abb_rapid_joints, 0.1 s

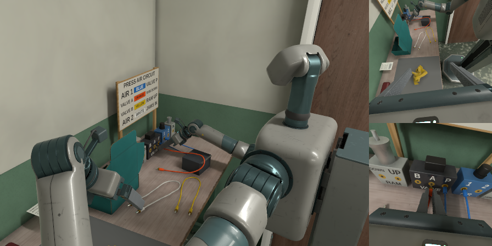R joints 31 34 -15 84 -141 57 -1, 808 -399 858, 75 14 -64, 18 -98 0, 12. L joints 9 73 35 125 126 -101 153, 366 386 1186, 16 -62 -77, -97 -26 0, 128. Torso joints 729. Base. Camera -88 813 1649, 48 -78 -39, -84 -54 5
T_ROB_R: MoveAbsJ [30.9,33.5,-14.9,83.9,-140.8,57.2,-1.4], vmax, fine, tool0;
T_ROB_R: g_MoveTo 11.7;
T_ROB_L: MoveAbsJ [8.5,72.9,35.0,124.8,126.3,-101.2,152.6], vmax, fine, tool0;
T_ROB_L: g_MoveTo 128.0;
Set_torso [728.7];
Set_base [0.0,0.0,0.0];

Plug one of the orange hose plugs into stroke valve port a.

T_ROB_R: MoveAbsJ [33.0,32.5,-15.7,80.9,-140.9,56.6,-2.4], vmax, fine, tool0;
T_ROB_R: g_MoveTo 0.2;
T_ROB_L: MoveAbsJ [8.5,73.0,34.9,124.8,126.2,-101.2,152.6], vmax, fine, tool0;
Set_base [0.0,0.1,0.0];
